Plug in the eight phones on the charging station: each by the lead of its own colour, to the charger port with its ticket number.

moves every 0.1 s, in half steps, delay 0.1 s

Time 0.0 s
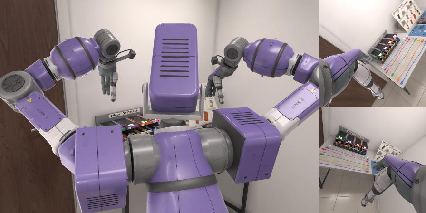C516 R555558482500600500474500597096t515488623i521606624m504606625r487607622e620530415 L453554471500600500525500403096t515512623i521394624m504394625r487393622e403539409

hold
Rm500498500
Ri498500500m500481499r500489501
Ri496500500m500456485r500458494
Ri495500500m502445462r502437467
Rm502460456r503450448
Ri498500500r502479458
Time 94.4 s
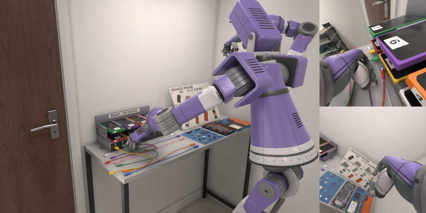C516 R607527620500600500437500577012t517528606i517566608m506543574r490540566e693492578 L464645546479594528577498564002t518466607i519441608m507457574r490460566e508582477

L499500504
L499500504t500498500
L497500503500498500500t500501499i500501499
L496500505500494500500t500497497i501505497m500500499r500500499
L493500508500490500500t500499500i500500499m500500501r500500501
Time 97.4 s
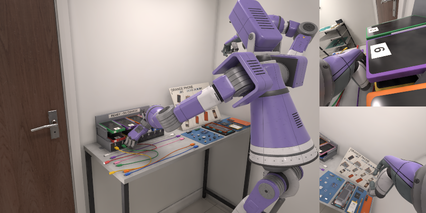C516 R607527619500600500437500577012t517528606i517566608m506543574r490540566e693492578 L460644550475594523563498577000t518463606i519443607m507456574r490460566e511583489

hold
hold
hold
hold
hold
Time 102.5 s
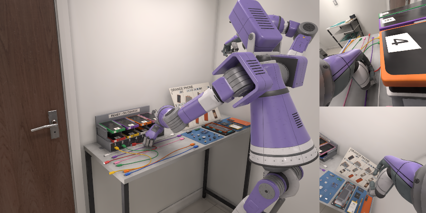C516 R607527619500600500437500577012t517528606i517566608m506543574r490540566e693492578 L482648558475596516549498587000t518461606i520449608m507457570r490460562e518589501

Lm500500497r500500497
Lm500500497
Lm500500497r500499497
L500498500m500500497
L499488502m500500497r500499498
L504480499500504500500t500492496i501508495m500499498r500499498
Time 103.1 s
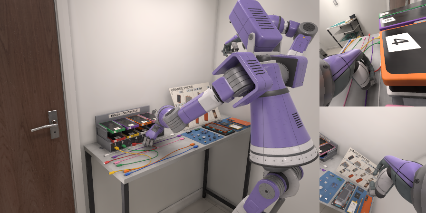C516 R607527620500600500437500577012t517528606i517566608m506543574r490540566e693492578 L483647558475596516549498587000t518461606i520449608m507457565r490459557e518588500

L513478494500512500500t500495498i500505497m500499498
L520480490500520500500t500496498m500499499r500499499
L525482490500524500500
L522484491500524500500i501505497e486492468
L517490493500518500500m500500501e487492476
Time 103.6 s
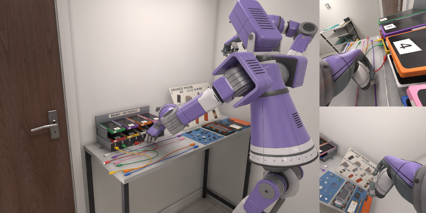C516 R607527619500600500437500577012t517528606i517566608m506543574r490540566e693492578 L487642556478595520562498579000t518461606i519449608m507455563r490457556e515588492

L512494496500512500500r500500501
hold
hold
hold
hold
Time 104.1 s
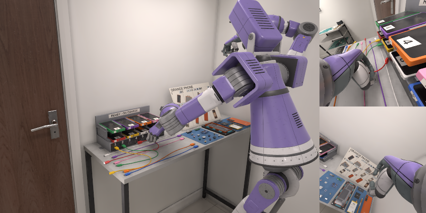C516 R607527619500600500437500577012t517528606i517566608m506543574r490540566e693492578 L489641555479595521567498574000t518461606i519449608m507455564r490457557e514587490

hold
hold
hold
hold
hold
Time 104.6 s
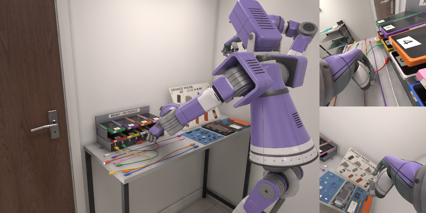C516 R607527619500600500437500577012t517528606i517566608m506543574r490540566e693492578 L489641555479595521567498574000t518461606i519449608m507455564r490457557e514587490

hold
hold
hold
hold
hold
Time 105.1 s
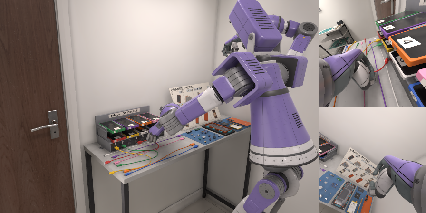C516 R607527620500600500437500577012t517528606i517566608m506543574r490540566e693492578 L489641555479595521567498574000t518461606i519449608m507455564r490457557e514587490

hold
hold
hold
hold
hold
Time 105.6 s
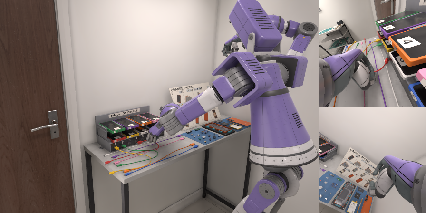C516 R607527620500600500437500577012t517528606i517566608m506543574r490540566e693492578 L489641555479595521567498574000t518461606i519449608m507455564r490457557e514587490

hold
hold
hold
hold
hold
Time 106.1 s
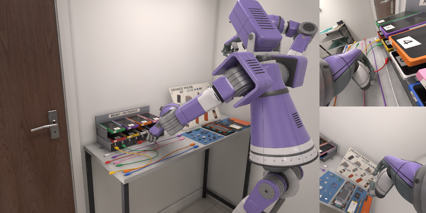C516 R607527620500600500437500577012t517528606i517566608m506543574r490540566e693492578 L489641555479595521567498574000t518461606i519449608m507455564r490457557e514587490

hold
hold
hold
hold
hold
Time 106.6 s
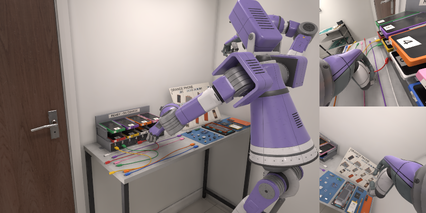C516 R607527620500600500437500577012t517528606i517566608m506543574r490540566e693492578 L489641555479595521567498574000t518461606i519449608m507455564r490457557e514587490

hold
hold
hold
hold
hold
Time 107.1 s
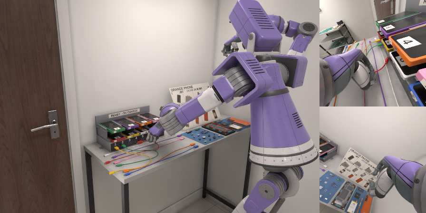C516 R607527620500600500437500577012t517528606i517566608m506543574r490540566e693492578 L489641555479595521567498574000t518461606i519449608m507455564r490457557e514587490

hold
hold
hold
hold
hold
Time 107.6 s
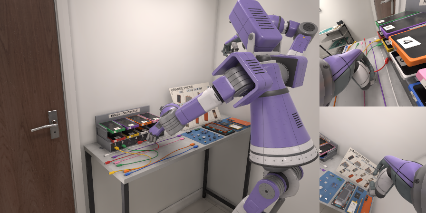C516 R607527620500600500437500577012t517528606i517566608m506543574r490540566e693492578 L489641555479595521567498574000t518461606i519449608m507455564r490457557e514587490

hold
hold
hold
hold
hold
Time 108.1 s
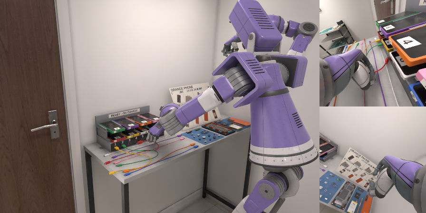C516 R607527620500600500437500577012t517528606i517566608m506543574r490540566e693492578 L489641555479595521567498574000t518461606i519449608m507455564r490457557e514587490

hold
hold
hold
hold
hold
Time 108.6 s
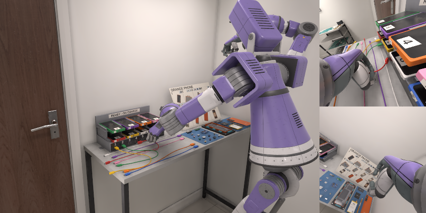C516 R607527620500600500437500577012t517528606i517566608m506543574r490540566e693492578 L489641555479595521567498574000t518461606i519449608m507455564r490457557e514587490

hold
hold
hold
L508494496500510500500
L515490493500522500500
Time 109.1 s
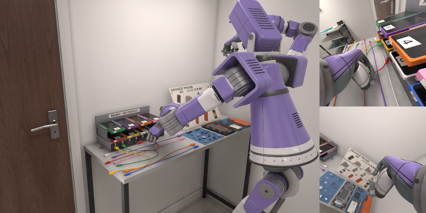C516 R607527620500600500437500577012t517528606i517566608m506543574r490540566e693492578 L489641555479595521568498573000t518461606i519449608m507455564r490457557e513587489

L521486488500530500500
L524484487500534500500
L525484488500536500500
L525484488500536500500
L525488490500536500500
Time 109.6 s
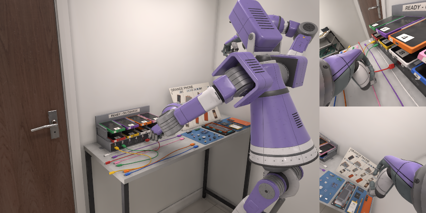C516 R607527620500600500437500577012t517528606i517566608m506543574r490540566e693492578 L496637552486595526587499550000t518461606i519449608m507455564r490457557e510584478

L524490491500536500500e487478464
L522494493498536499500e486476466
L520496496501536498500
L520500498501536498500
L518500498500536500500
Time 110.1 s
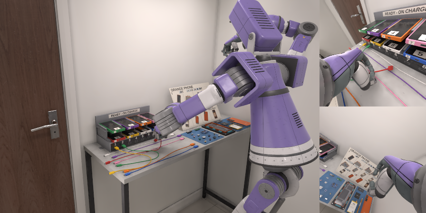C516 R607527620500600500437500577012t517528606i517566608m506543574r490540566e693492578 L502635551496595529598498518000t518461606i519449608m507455564r490457557e507579469

L520500498500536500500
L520500498500536500500
L517502500500536500500
L517502500501536498500
L517502500501536498500
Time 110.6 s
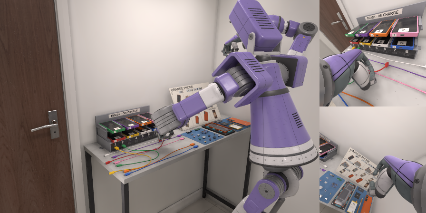C516 R607527620500600500437500577012t517528606i517566608m506543574r490540566e693492578 L508635550506596529599499484000t518461606i519449608m507455564r490457557e506575461

L518502498500536500500e493476478
L520502498500536500500
L516504501500536500500
L515506501500536500500
L513510500501534498500
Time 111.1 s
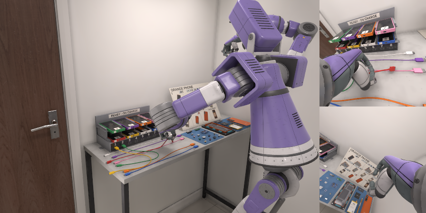C516 R607527620500600500437500577012t517528606i517566608m506543574r490540566e693492578 L513636550516596524586499449000t518461606i519449608m507455564r490457557e504570456

L510512501501532498500
L506510502500528500500
L504508499500522500500
L504506499500514500500
hold
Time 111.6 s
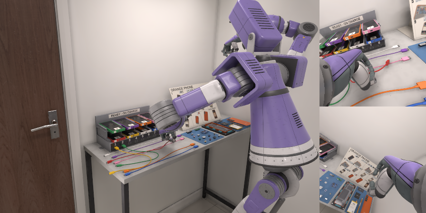C516 R607527620500600500437500577012t517528606i517566608m506543574r490540566e693492578 L515639550521596520573498431000t518461606i519449608m507455564r490457557e504568454

hold
hold
hold
hold
hold
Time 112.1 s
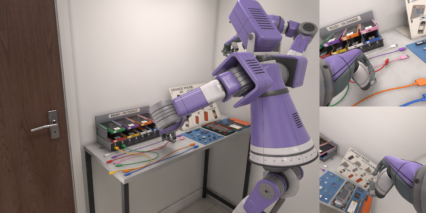C516 R607527620500600500437500577012t517528606i517566608m506543574r490540566e693492578 L516639550521596520572498430000t518461606i519449608m507455564r490457557e504568454

hold
hold
hold
hold
hold
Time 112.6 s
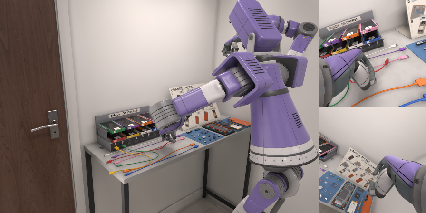C516 R607527620500600500437500577012t517528606i517566608m506543574r490540566e693492578 L516639550521596520572498430000t518461606i519449608m507455564r490457557e504568454

hold
hold
hold
L498484499500502500500
L499468497500504500500
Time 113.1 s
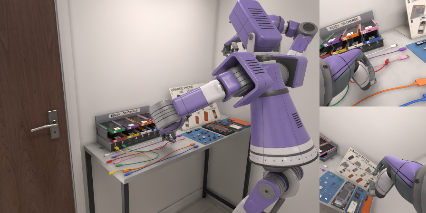C516 R607527620500600500437500577012t517528606i517566608m506543574r490540566e693492578 L516639550522596520572498430000t518461606i519449608m507455564r490457557e504567454

L501460492500506500500
L502464488500508500500
L507472481500512500500
L512478477501514498500
L514486473501512498500
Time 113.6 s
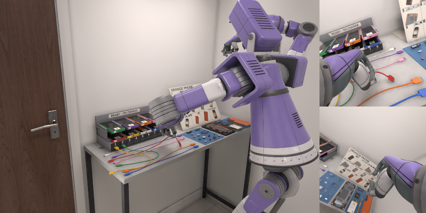C516 R607527620500600500437500577012t517528606i517566608m506543574r490540566e693492578 L517630546523596518566498425000t518461606i519449608m507455564r490457557e504560448

L512492479500510500500
L506498487
hold
L500500500
hold
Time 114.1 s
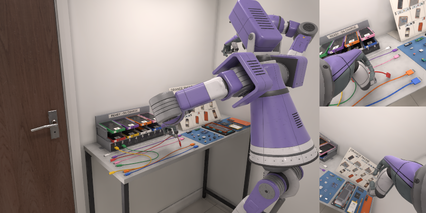C516 R607527620500600500437500577012t517528606i517566608m506543574r490540566e693492578 L519628543524596517561498421000t518461606i519449608m507455564r490457557e504558445

hold
hold
hold
hold
hold
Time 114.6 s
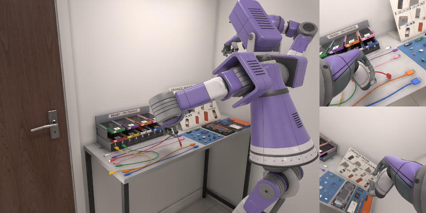C516 R607527620500600500437500577012t517528606i517566608m506543574r490540566e693492578 L519628543524596517561498421000t518461606i519449608m507455564r490457557e504558445

hold
hold
hold
hold
hold
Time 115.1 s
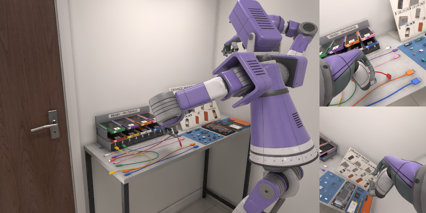C516 R607527620500600500437500577012t517528606i517566608m506543574r490540566e693492578 L519628543524596517561498421000t518461606i519449608m507455564r490457557e504558445

hold
hold
hold
hold
hold
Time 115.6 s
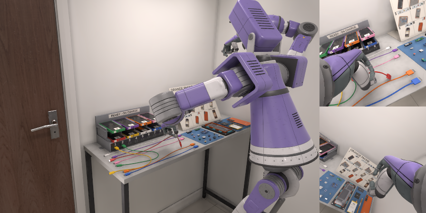C516 R607527620500600500437500577012t517528606i517566608m506543574r490540566e693492578 L519628543524596517561498421000t518461606i519449608m507455564r490457557e504558445

hold
hold
hold
hold
hold
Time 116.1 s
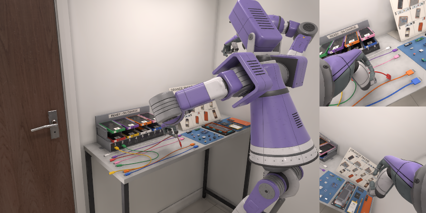C516 R607527620500600500437500577012t517528606i517566608m506543574r490540566e693492578 L519628543524596517561498421000t518461606i519449608m507455564r490457557e504558445

hold
hold
hold
hold
hold
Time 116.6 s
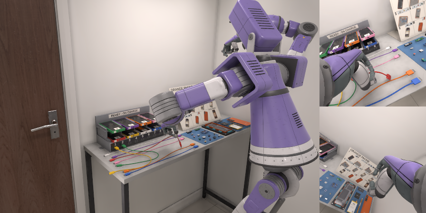C516 R607527620500600500437500577012t517528606i517566608m506543574r490540566e693492578 L519628543524596517561498421000t518461606i519449608m507455564r490457557e504558445

hold
hold
hold
hold
hold
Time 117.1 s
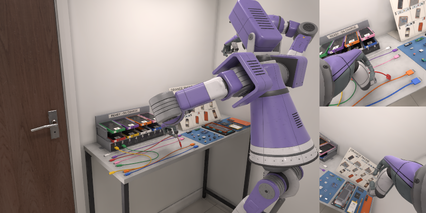C516 R607527620500600500437500577012t517528606i517566608m506543574r490540566e693492578 L519628543524596517561498421000t518461606i519449608m507455564r490457557e504558445

hold
L489504513
L479510524500498500500
L474520519500496500500
L474530502499496502500e499504510
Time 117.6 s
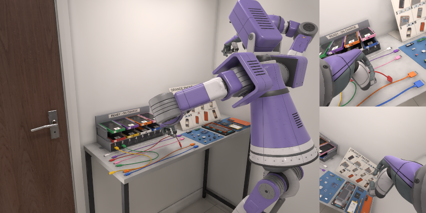C516 R607527620500600500437500577012t517528606i517566608m506543574r490540566e693492578 L515630546524596517563498422000t518461606i519449608m507455564r490457557e504560448

L475536491499498504500
L475536487497498503500
L479540486497498503500
L480538491497498503500
L486534493497500503500
